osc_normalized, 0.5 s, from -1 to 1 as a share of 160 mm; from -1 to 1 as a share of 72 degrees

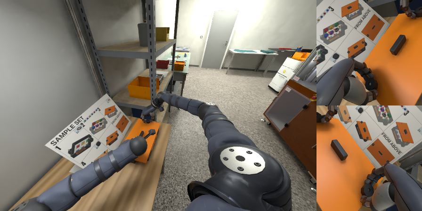R 604 -375 73, 0 0 -100, 55 84 0, 28, tips 15 25 125, 24 67 125, 6 68 125, -10 40 66, -22 39 59. L 455 -152 75, 0 0 -100, -99 -16 0, 28, tips 15 -26 125, 24 -68 125, 6 -69 126, -10 -40 65, -21 -39 59. Base. Head -41 36. Camera 118 -59 638, 61 -52 -59, -65 -76 0

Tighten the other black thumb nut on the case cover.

[-0.003, 0.001, -0.006, -0.003, 0.005, -0.470, 0.78, 0.009, 0.059, -0.017, -0.005, -0.021, -0.007, 0.000, -0.024, -0.011, 0.000, -0.001, -0.019, 0.005, 0.006, -0.019, -0.002, 0.002, 0.000, 0.003, -0.002, -0.463, 0.77, 0.003, -0.055, -0.018, -0.007, 0.018, -0.005, 0.002, 0.017, -0.009, 0.000, 0.000, -0.020, 0.003, 0.000, -0.016, 0.000, 0.000, 0.000, 0.000, 0.000]
